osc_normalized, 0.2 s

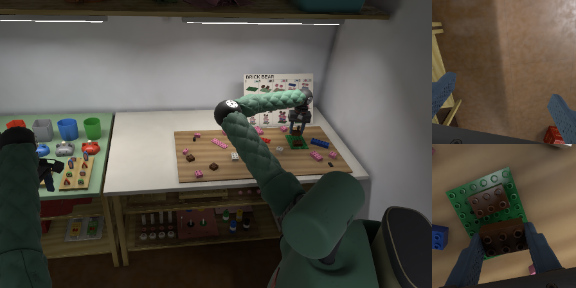R 70 -1037 77, 0 1 -100, 99 15 0, 46. L 865 -52 326, 0 0 -100, 0 100 0, 110. Base. Camera 268 564 1071, 12 -81 -58, -98 -18 6

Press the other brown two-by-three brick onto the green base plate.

[0.002, -0.120, -0.106, 0.001, -0.003, 0.151, 0.34, 0.000, 0.000, 0.000, 0.000, 0.000, 0.000, -1.00, 0.000, 0.000, 0.000]
